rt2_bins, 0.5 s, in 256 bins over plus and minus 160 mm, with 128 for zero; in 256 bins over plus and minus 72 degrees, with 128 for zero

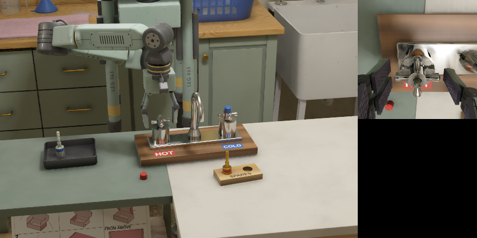R 581 -6 108, 0 0 -100, -7 100 0, 70. Camera 2087 -123 838, -89 10 -44, 12 99 -2

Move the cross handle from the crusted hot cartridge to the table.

0 128 128 128 128 128 128 161
